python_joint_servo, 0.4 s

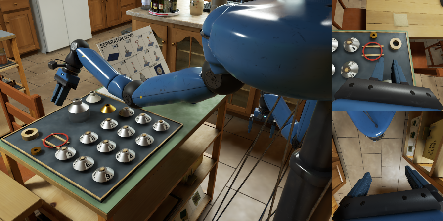R joints 17 -9 115 0 -107 31, 361 -302 759, -2 1 -100, 75 66 -1, 94. L joints 23 55 58 -36 -105 -108, 618 583 1021, -17 55 -82, 96 30 0, 24. Torso joints 630. Base. Camera -429 647 1579, 75 -40 -53, -45 -89 2
right.servo_j([0.300, -0.149, 2.001, 0.002, -1.874, 0.547])
right.gripper.move(0.094)
left.servo_j([0.401, 0.959, 1.007, -0.637, -1.832, -1.883])
left.gripper.move(0.024)
torso.move(0.630)
base.move(0.000, 0.000, 0.000)

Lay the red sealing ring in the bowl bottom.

right.servo_j([0.300, -0.148, 2.000, 0.002, -1.874, 0.547])
left.servo_j([0.514, 0.949, 0.891, -0.601, -1.740, -1.806])
